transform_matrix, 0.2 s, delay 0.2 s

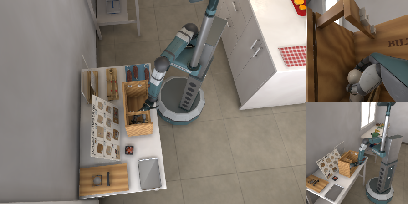R 114 664 857, -34 81 -48, 67 56 48, 41, tips 16 17 124, 21 73 126, 3 73 126. Base. Camera -190 1060 2426, 18 -36 -92, -89 -46 1
matrix: -0.659 0.672 -0.339 0.114 0.159 0.565 0.810 0.664 0.735 0.480 -0.479 0.857; gripper: 0.041; thumb: 0.016 0.017 0.124; index: 0.021 0.073 0.126; middle: 0.003 0.073 0.126
base: 0.000 0.000 0.000

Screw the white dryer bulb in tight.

matrix: -0.988 0.153 0.005 0.111 0.135 0.859 0.493 0.666 0.071 0.488 -0.870 0.861; gripper: 0.044; index: 0.021 0.076 0.126; middle: 0.003 0.076 0.126
